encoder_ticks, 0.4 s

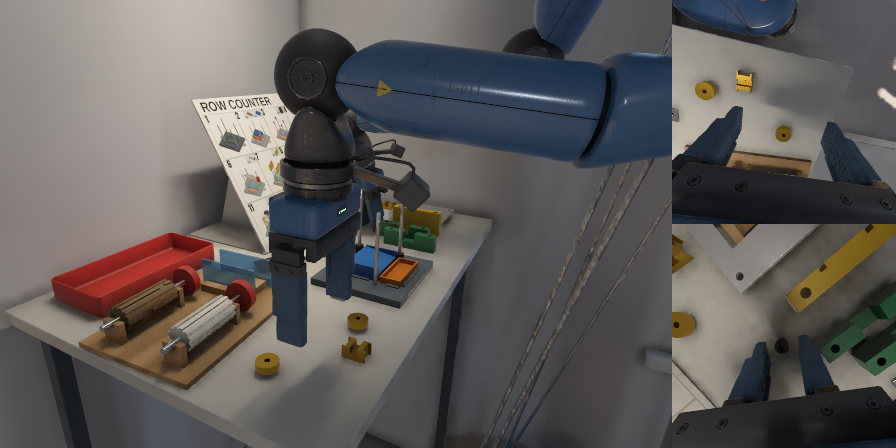R joints -12 15 62 -13 -88 -46, 471 -184 17, -14 -25 -96, -86 51 0, 33. L joints 16 -16 112 0 -96 -14, 329 286 94, 0 0 -100, -3 100 0, 88. Torso joints 794. Base. Camera 129 626 326, 44 -83 -34, -88 -47 2
1915,2221,2751,1905,1041,1522,33,2229,1870,3323,2049,955,1883,88,794,0,0,2048

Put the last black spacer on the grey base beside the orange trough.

1915,2221,2752,1905,1040,1522,6,2230,1869,3323,2049,955,1883,88,794,0,0,2048
